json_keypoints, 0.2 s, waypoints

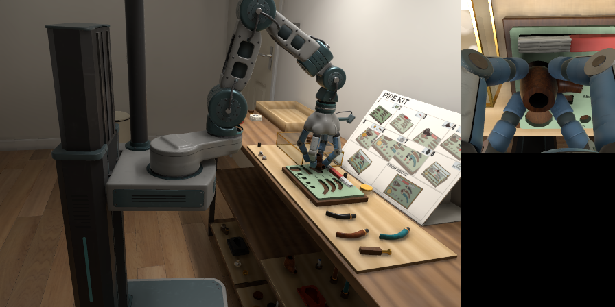R 503 85 61, 0 0 -100, -59 -81 0, 36, tips 0 -27 158, 27 0 158, 0 28 158, -27 0 158. Base. Camera 99 -904 474, 12 92 -37, 99 -10 6
{"arm": {"points": [503.4, 85.0, 181.3, 519.6, 107.8, 61.4, 486.9, 62.6, 61.3], "thumb": [0.0, -26.6, 157.7], "index": [27.5, 0.0, 157.7], "middle": [0.0, 28.2, 157.6], "ring": [-27.4, 0.0, 157.8]}, "base": [0.0, 0.0, 0.000]}

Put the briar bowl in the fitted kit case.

{"arm": {"points": [503.3, 85.1, 176.5, 515.2, 102.1, 56.6, 491.0, 68.5, 56.5], "thumb": [0.0, -22.5, 156.3], "index": [22.7, 0.0, 156.0], "middle": [0.0, 25.0, 156.3], "ring": [-22.5, 0.0, 155.9]}}
